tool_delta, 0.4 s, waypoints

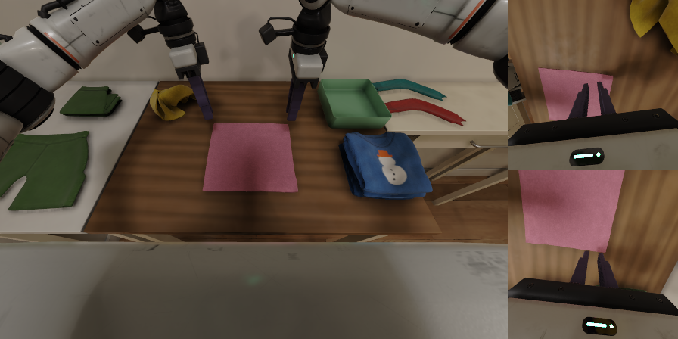R 107 330 397, 0 100 2, 1 -2 100, 22. L -134 330 399, 13 98 -15, -21 17 96, 21. Base. Head 0 58. Camera 423, 0 85 53, 100 0 0

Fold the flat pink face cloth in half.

R505541553508500500500 L484551545488513526501 B500500500
